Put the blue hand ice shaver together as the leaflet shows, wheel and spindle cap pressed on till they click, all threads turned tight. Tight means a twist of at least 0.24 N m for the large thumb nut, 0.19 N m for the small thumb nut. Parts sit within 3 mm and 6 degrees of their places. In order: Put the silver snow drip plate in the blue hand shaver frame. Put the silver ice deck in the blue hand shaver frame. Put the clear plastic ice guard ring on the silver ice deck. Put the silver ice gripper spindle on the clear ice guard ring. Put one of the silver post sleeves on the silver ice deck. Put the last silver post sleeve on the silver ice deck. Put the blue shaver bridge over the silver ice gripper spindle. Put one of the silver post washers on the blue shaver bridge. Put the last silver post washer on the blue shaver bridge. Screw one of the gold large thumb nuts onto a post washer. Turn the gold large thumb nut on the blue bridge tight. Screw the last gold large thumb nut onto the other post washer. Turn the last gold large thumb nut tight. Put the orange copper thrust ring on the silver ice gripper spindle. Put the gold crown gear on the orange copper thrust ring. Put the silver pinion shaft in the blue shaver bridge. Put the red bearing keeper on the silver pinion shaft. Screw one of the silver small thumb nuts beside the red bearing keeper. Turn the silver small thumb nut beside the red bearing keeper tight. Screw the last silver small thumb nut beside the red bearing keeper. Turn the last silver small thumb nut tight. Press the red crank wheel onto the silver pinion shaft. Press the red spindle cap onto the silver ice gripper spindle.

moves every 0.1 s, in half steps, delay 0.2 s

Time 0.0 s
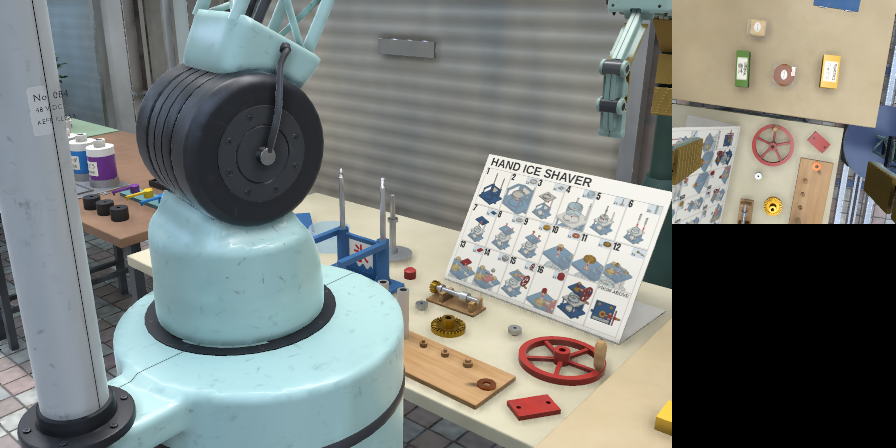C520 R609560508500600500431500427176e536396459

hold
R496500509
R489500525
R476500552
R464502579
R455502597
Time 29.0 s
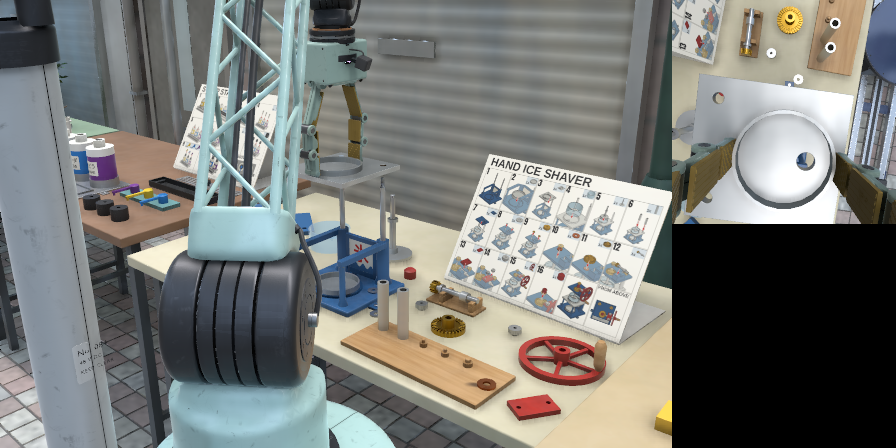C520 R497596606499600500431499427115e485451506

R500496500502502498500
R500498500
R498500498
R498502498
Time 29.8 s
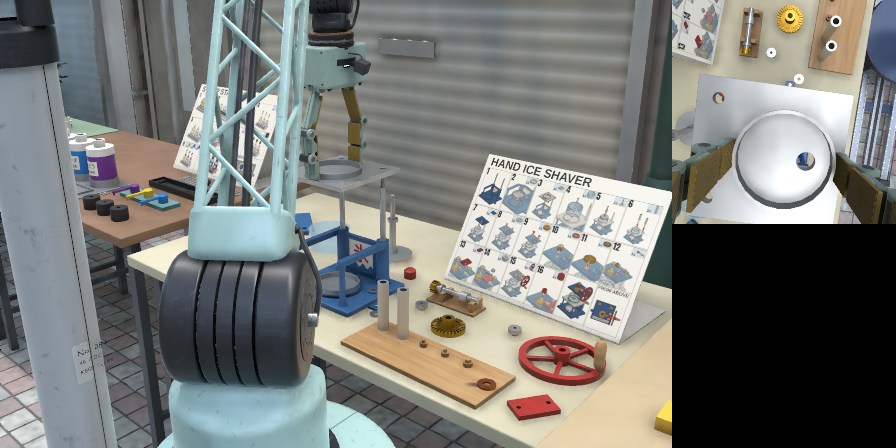C520 R497598606500600500431500428115e484451506

R500506500
R500506500
R500506500
R500504500
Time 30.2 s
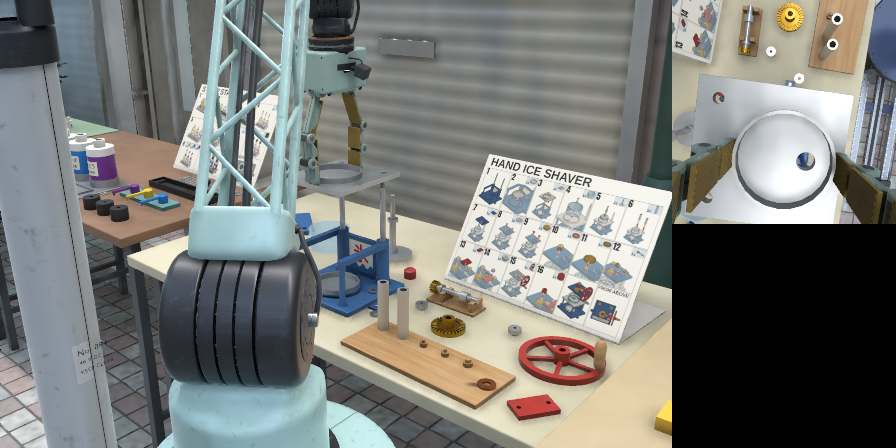C520 R497601606500600500431500428115e484452507

R500504500
R500504500
R500504500
R500504500
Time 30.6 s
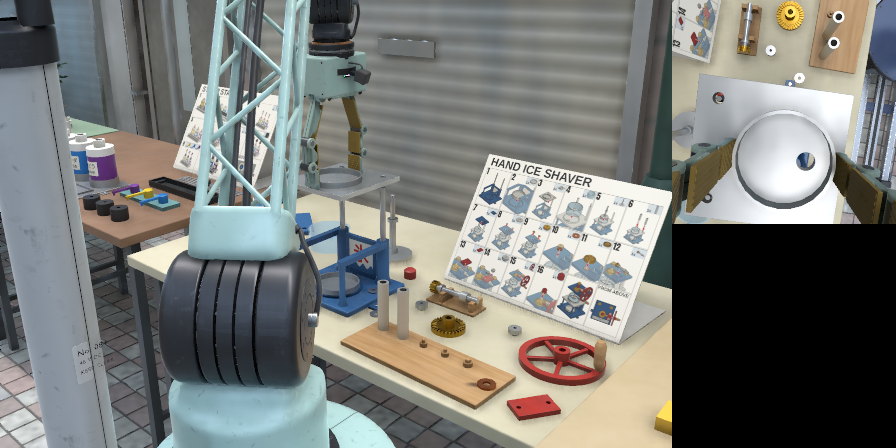C520 R497603606500600500431500428115e485453508

R500506500
R500506498
R500506498
R500504498
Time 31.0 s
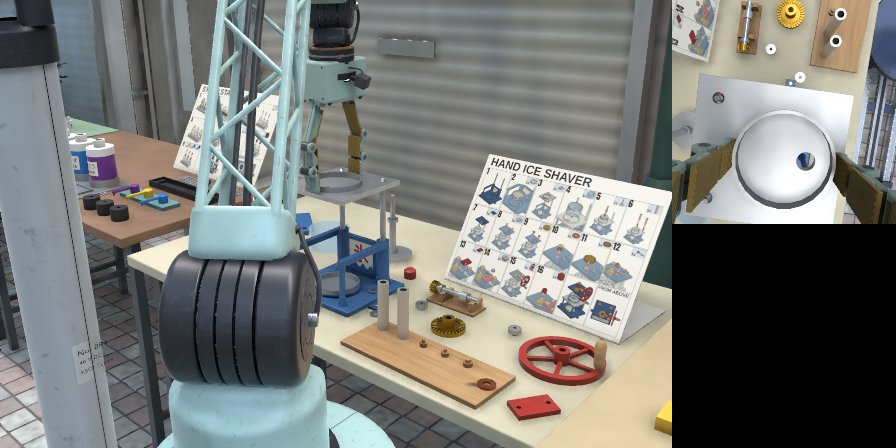C520 R497605606500600500431500428115e485453509

R500506500
R500504500
hold
R502496500
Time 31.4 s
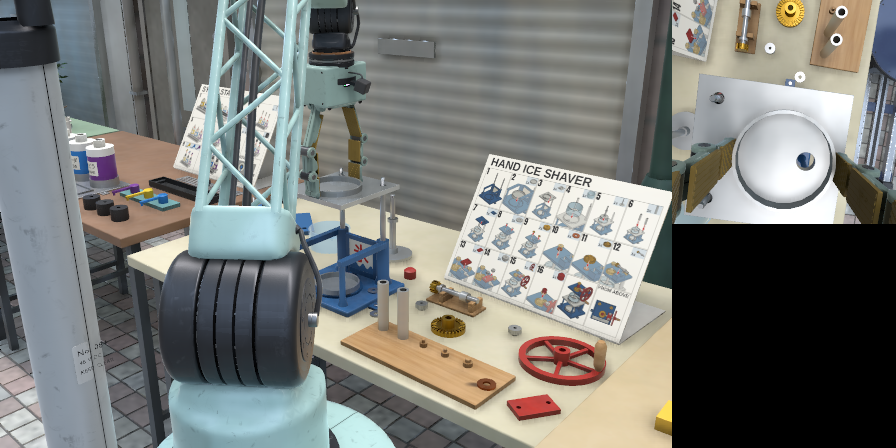C520 R497607606500600500431500428115e485454510

hold
hold
R500514500
R500534500
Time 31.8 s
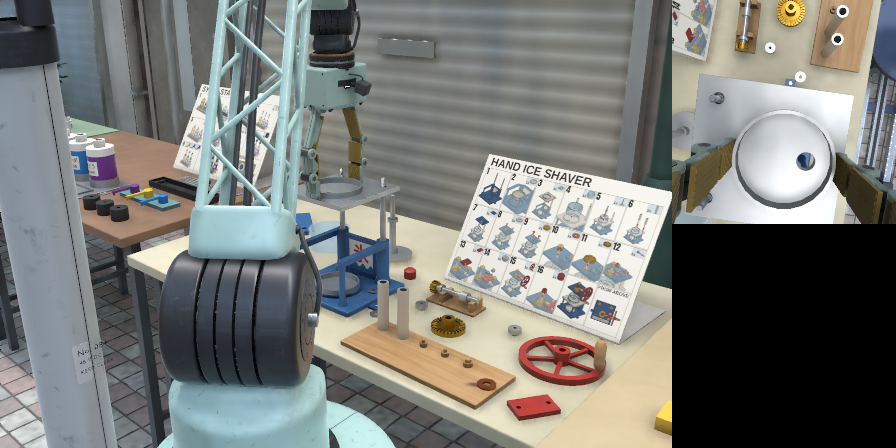C520 R497608606499600500431500428115e485454511

R500554500
R500560500
R500568500
R500568500
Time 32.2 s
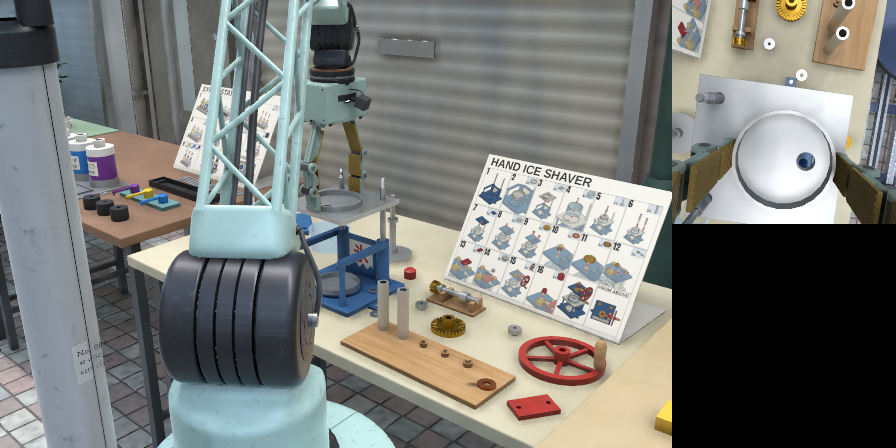C520 R497617606500600500431500428115e485457514

R500562500
R500554500
R502536500
R502518500
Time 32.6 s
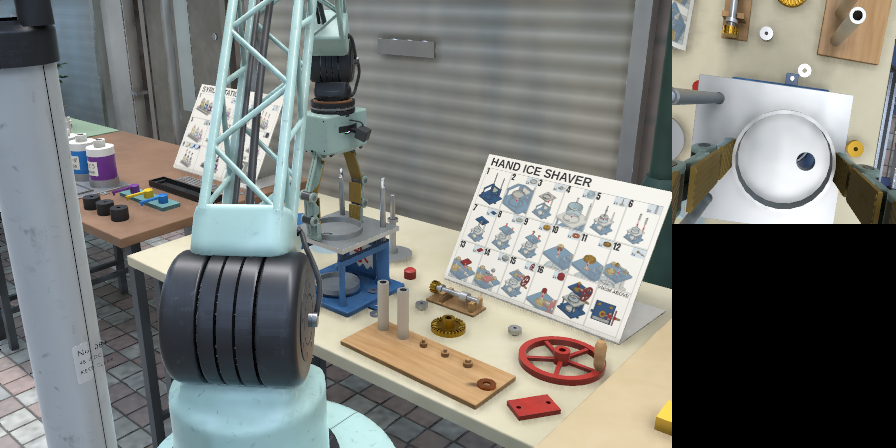C520 R497632606500600500431500428115e486463522

R500502500
hold
hold
R500494500
